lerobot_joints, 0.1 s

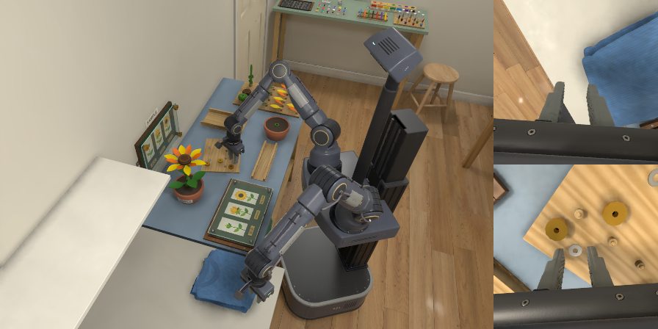R joints 43 41 31 100 -54 50 -11, 451 -351 33, 0 0 -100, 50 -87 0, 28. L joints -5 41 -39 78 8 59 2, 522 398 131, 1 0 -100, 50 -86 0, 28. Torso joints 498. Base. Camera 697 913 1335, -17 -67 -72, -98 22 2
{"right_j1.pos": 42.7, "right_j2.pos": 41.0, "right_j3.pos": 30.9, "right_j4.pos": 100.3, "right_j5.pos": -54.2, "right_j6.pos": 50.1, "right_j7.pos": -10.6, "right_grip.pos": 26, "left_j1.pos": -4.8, "left_j2.pos": 41.2, "left_j3.pos": -39.2, "left_j4.pos": 77.7, "left_j5.pos": 7.8, "left_j6.pos": 58.9, "left_j7.pos": 1.8, "left_grip.pos": 25, "t1.pos": 497.9, "forward.pos": 0.0, "left.pos": 0.0, "turn_left.pos": 0.0}

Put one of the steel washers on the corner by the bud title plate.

{"right_j1.pos": 42.4, "right_j2.pos": 42.5, "right_j3.pos": 29.6, "right_j4.pos": 100.5, "right_j5.pos": -55.6, "right_j6.pos": 48.3, "right_j7.pos": -9.7, "right_grip.pos": 26, "left_j1.pos": -4.8, "left_j2.pos": 41.2, "left_j3.pos": -39.2, "left_j4.pos": 77.8, "left_j5.pos": 7.8, "left_j6.pos": 58.9, "left_j7.pos": 1.8, "left_grip.pos": 25, "t1.pos": 498.0, "forward.pos": 0.1, "left.pos": 0.0, "turn_left.pos": 0.0}
